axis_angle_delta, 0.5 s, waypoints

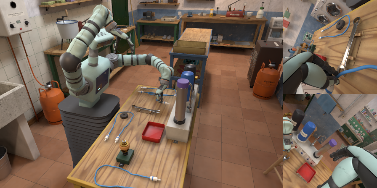R 370 -163 1345, 0 0 -100, 100 0 0, 81, tips 13 -10 103, 18 89 104, 3 90 105. L 540 20 942, 21 -11 -97, 45 89 0, 1, tips 14 -29 105, 21 -43 106, 6 -43 107. Base. Camera 771 -1090 1662, -27 82 -50, 95 30 -2

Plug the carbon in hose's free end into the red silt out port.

right position: 0.0 0.0 0.0
left position: 1.8 -0.8 -4.3; rotation: -0.01 -0.04 1.00 8.6; gripper: 0.0; thumb: 0.5 -4.1 -2.4; index: -0.9 2.2 -1.1; middle: -0.4 2.1 -1.4
base: 0.0 0.0 0.0
